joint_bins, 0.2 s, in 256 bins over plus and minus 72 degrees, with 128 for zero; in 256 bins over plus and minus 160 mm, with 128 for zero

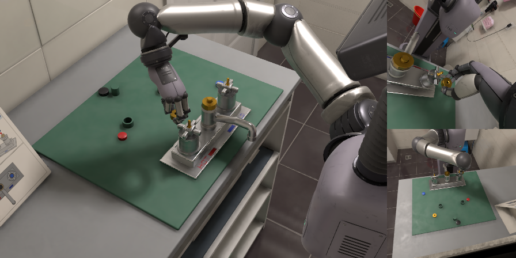R joints 114 40 78 80 -36 -103 -96, 444 -109 142, 0 -1 -100, -78 63 -1, 18, tips 13 24 104, 20 56 105, 5 55 105, -9 36 46. Torso joints 612. Camera 148 544 815, 26 -66 -71, -93 -37 1

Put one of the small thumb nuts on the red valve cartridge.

130 132 128 136 129 130 131 10 128 130 128 128 126 128 128 127 128 128 128 128 128
